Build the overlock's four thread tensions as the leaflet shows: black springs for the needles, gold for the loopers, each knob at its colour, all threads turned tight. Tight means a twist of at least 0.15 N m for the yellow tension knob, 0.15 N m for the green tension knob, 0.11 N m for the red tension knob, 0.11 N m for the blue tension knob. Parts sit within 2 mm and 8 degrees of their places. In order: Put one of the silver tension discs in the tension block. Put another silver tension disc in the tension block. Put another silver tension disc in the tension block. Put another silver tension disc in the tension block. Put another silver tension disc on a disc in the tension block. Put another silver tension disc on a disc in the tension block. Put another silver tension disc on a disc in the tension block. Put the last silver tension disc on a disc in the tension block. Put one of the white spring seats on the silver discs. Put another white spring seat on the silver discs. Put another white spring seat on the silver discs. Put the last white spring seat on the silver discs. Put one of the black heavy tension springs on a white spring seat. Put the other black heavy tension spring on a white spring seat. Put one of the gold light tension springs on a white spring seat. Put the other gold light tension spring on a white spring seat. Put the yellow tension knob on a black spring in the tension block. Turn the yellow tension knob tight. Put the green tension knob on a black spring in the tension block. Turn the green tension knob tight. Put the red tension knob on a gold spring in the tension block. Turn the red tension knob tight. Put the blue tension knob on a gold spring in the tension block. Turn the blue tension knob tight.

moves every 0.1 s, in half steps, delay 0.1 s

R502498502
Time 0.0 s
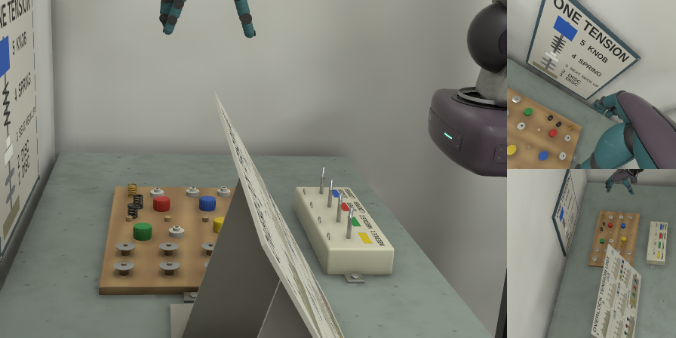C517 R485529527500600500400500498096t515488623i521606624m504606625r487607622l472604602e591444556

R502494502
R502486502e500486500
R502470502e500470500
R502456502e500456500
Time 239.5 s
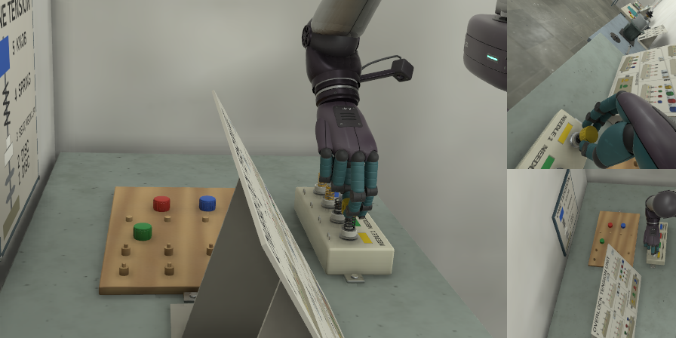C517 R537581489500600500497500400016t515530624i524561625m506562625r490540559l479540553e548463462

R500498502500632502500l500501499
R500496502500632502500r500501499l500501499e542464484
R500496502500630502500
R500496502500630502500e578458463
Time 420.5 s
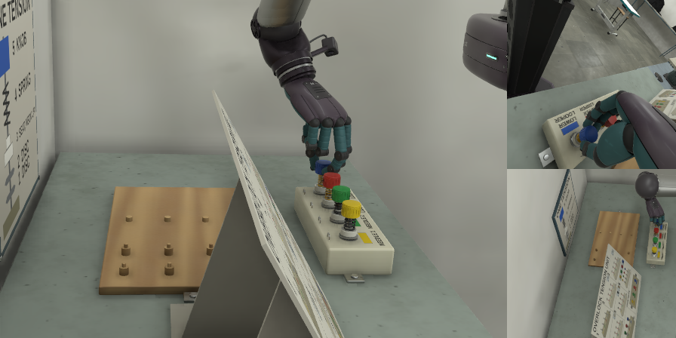C517 R532581533500600500548500412016t514531624i523562625m506562625r490540562l479539556e524471493

R502498500498636502500r500500497l500500498
R502500500500636500500
R502498500500636500500r500501497l500501498e502466542
R502498500500634500500
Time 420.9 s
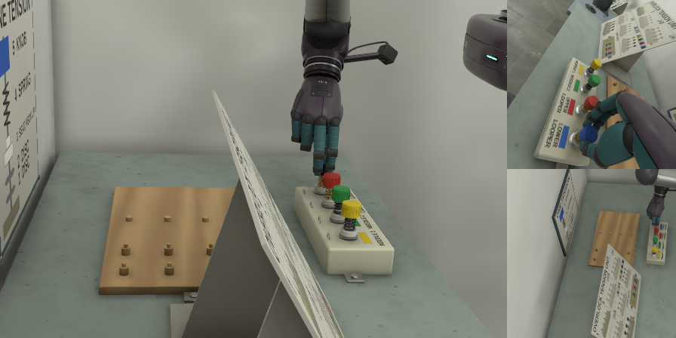C517 R532581533500600500467500406016t514531624i523562625m506562625r491540559l479540553e523466503

R502498500500634500500e511466515
R502498500500634500500r499501499l500501499
R502500500500634500500e520464478
R502498500502634500500
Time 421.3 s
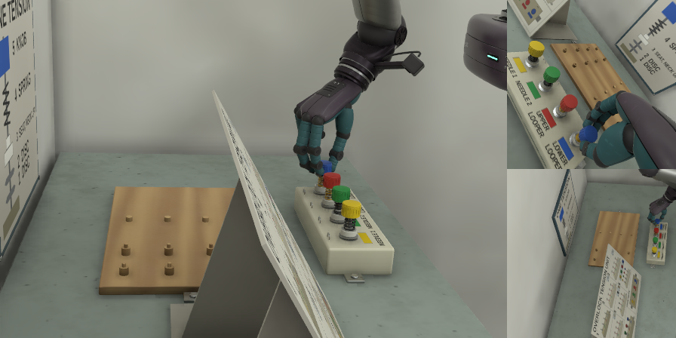C517 R532581533500600499413500451016t514531624i523562625m506562625r490541557l479541552e525461505

R502498500502632500500r500501499l500501499
R502498502502628500500
R502498502502626500500
R502498502502620500500e563462401
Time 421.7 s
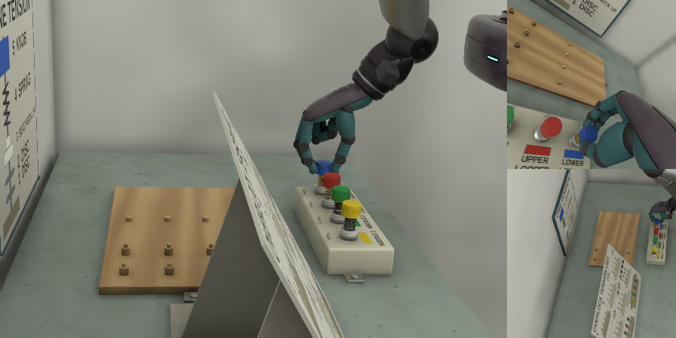C517 R532581533500600500408500539016t515531625i523562625m506562625r490543556l478542551e533452493

R502498500500606500500
R504500502500592500500t501524491m500492497
R504500502500582500500e573520372
R502500500500558500500
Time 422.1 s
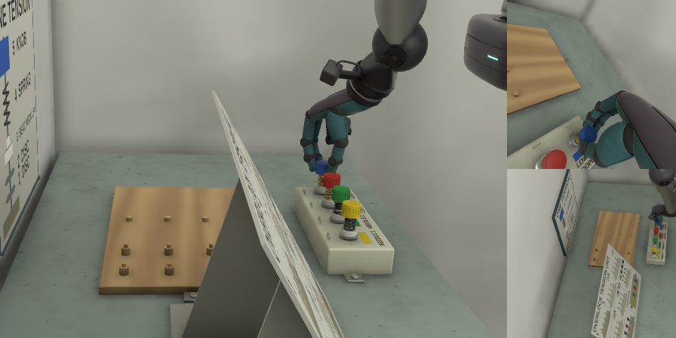C517 R532581533500600500445500583016t515531625i523562625m506561625r490543556l478542551e541449481

R502498498
Rt501521493i499491497
Rt501516495i499493497m499494497
R502500502t502518494i499492497m499493497
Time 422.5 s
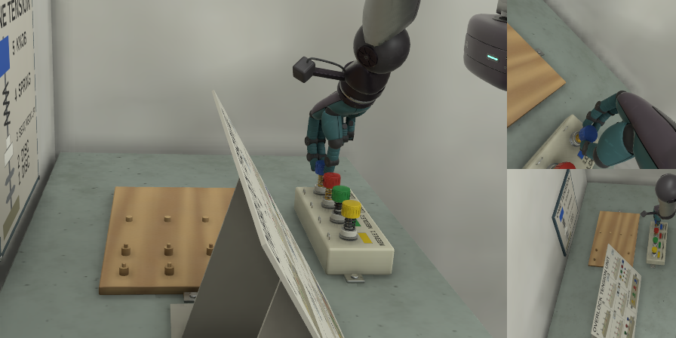C517 R532581533500600500468500595016t514531624i524562625m507562625r490543556l478542551e549452467

Rt502517495
R504498504500494500500t501507498i499497499m500497499
R502498504500484500500t500499500i500501500m501501500
R504498504500460500500t500497500i500503500m501503500
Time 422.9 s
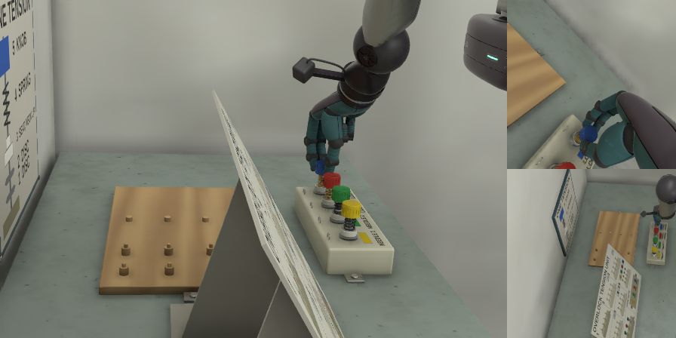C517 R532581533500600500466500594017t515531624i524563625m506562625r490543556l478542551e547451470

R502500504500434500500t499496500i500504500m500504500
R500500502500414500500m500503500
R498500498498398500500i500501500
R499500494498386500500
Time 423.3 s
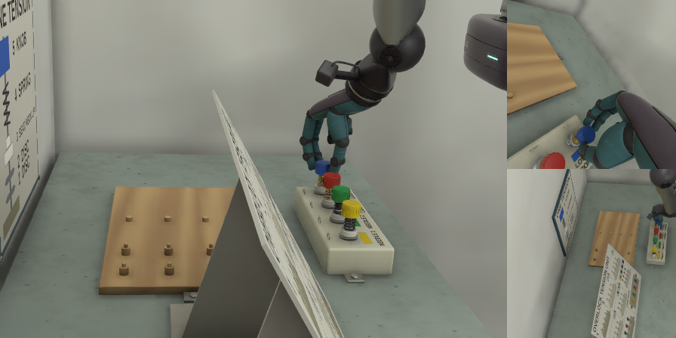C517 R532581534501600502432499573025t514526625i524567625m506566625r490543556l478542551e537450487

R501500494496378502500
R504500496496374502500r500499502l500499501e448546588
R504500496496370502500
R504500498496368500500l500500501e467542555
